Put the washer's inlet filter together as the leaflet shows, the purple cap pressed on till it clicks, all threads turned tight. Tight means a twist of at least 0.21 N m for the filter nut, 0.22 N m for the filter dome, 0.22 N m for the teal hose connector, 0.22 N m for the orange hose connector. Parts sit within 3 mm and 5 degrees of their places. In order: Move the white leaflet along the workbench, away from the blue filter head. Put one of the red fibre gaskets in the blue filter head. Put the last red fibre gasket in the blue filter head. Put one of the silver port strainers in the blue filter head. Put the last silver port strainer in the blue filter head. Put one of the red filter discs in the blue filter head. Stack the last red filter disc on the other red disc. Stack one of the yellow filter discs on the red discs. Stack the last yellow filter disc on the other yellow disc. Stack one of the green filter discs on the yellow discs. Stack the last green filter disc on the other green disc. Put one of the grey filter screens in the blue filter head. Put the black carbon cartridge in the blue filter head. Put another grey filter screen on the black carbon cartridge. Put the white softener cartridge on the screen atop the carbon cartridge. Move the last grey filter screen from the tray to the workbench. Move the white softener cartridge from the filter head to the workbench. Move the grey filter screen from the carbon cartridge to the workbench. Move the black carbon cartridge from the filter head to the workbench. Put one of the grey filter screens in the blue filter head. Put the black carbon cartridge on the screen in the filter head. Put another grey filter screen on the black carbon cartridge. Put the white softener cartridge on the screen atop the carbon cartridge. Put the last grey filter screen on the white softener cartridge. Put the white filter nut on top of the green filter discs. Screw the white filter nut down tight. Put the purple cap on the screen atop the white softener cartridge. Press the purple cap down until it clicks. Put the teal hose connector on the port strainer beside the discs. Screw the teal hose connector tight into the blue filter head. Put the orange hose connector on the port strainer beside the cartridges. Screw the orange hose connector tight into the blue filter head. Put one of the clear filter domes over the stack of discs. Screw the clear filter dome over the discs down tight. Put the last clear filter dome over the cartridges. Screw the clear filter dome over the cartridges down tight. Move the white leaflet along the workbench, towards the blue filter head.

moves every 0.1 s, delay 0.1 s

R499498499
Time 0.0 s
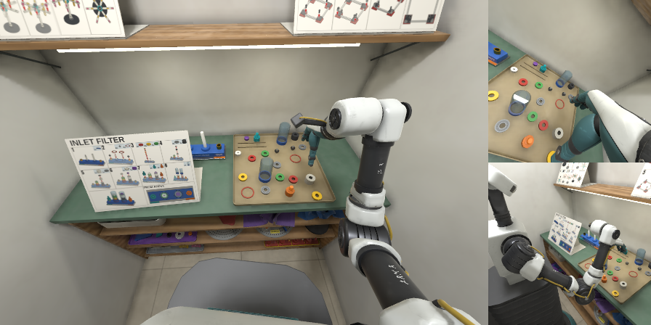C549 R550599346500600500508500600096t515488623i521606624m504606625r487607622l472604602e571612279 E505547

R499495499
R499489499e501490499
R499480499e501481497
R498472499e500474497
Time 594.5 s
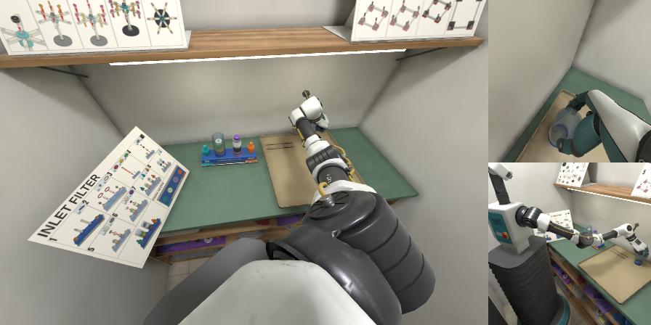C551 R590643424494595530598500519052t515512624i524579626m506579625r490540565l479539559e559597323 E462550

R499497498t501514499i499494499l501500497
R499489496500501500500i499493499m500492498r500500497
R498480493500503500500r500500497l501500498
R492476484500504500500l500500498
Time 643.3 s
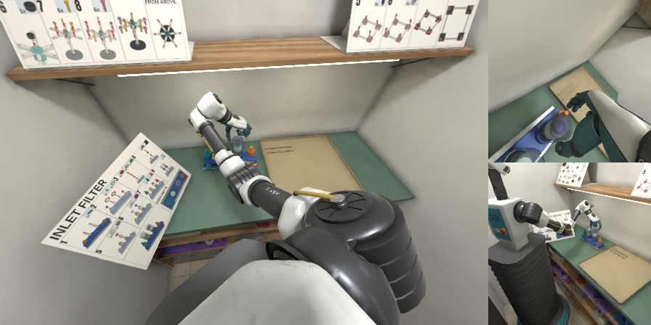C551 R489631394500600500590500544068t514505625i524588625m506588625r490540566l478539560e498608313 E462550

hold
hold
hold
hold
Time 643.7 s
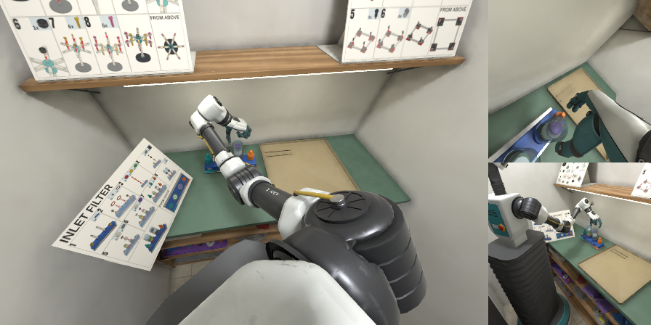C550 R489633394500600500590500544068t514505625i524588625m506588625r490540566l478539560e498608313 E462550

hold
R494494506501495501500t501502500i500497500m500496500
R488492514502490501500t501507500i500494500m500493500
R481490522503487502500t501506500i500497500m500497500l501500499
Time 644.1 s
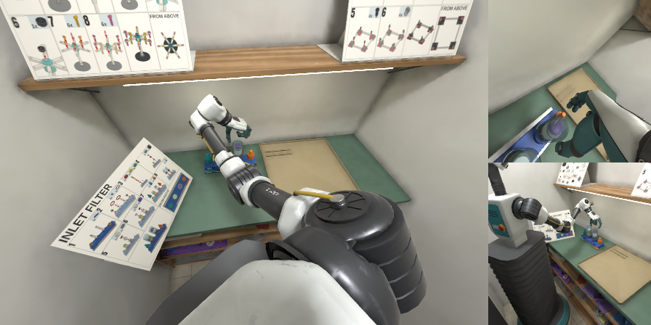C550 R488632395500600500589500546067t514505625i524587625m506587625r490540566l478539560e498608313 E462550

R479489525503486502500t500503500i500496500m500496500l501500500
R480489524503486502500t500504500i500495500m500495500
R484491519503487502500
R491494510t500504500i500496500
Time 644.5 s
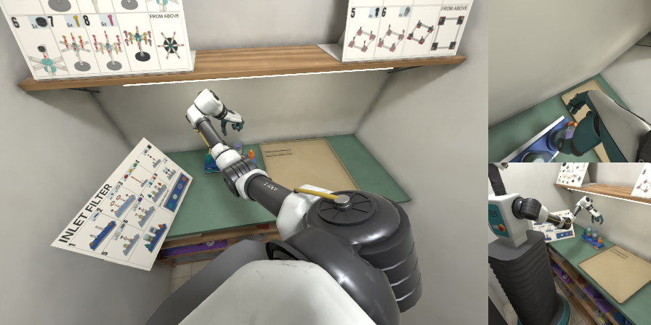C550 R480629405497600503578501563053t515512625i524580625m506580625r490540566l479539559e494601317 E462550

R497496503502497501500
Rt500511498i499494499m500494499r500500498l500500498
R500498498t500503500i500498500m500498500r501500500l499500500
Rt500499500i500501500m500501500r500500501l500500501
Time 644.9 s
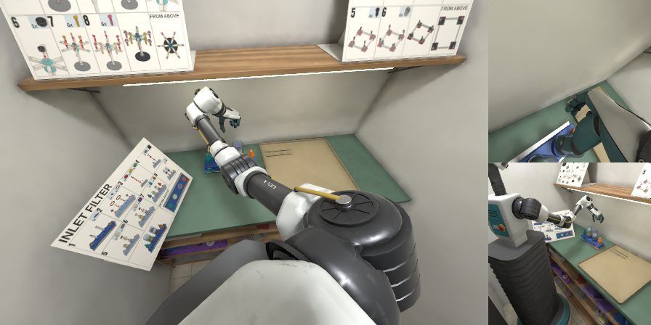C550 R478628407495600505575500566044t515517624i524576625m506577625r490540565l479539559e494601317 E462550

hold
hold
hold
R500497498
hold
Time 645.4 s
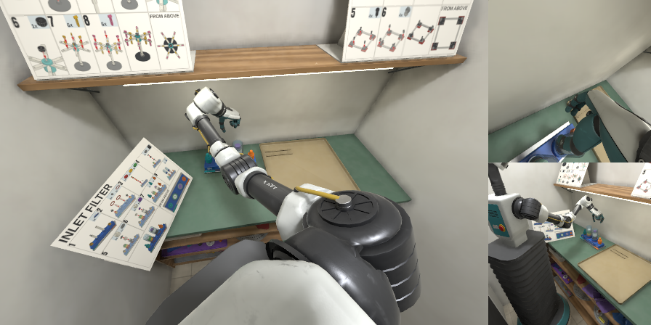C550 R478628407495600505575500566046t515517624i524577625m506578625r490540566l479539560e494601317 E462550

hold
hold
B499499503
B496497510
R500498498 B491494520
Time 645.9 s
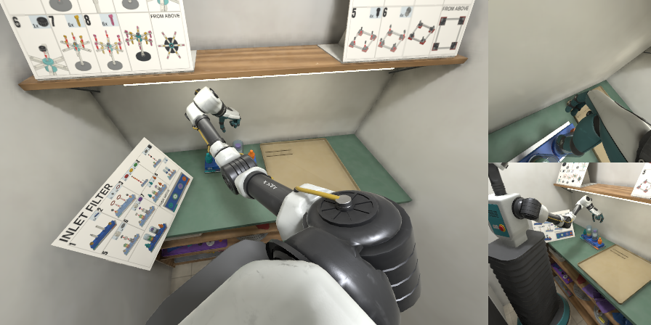C550 R478628407495600505575500566046t515516624i524577625m506578625r490540566l479539560e495601317 E462550

B486490531
B481486541
B477482550
B474480558
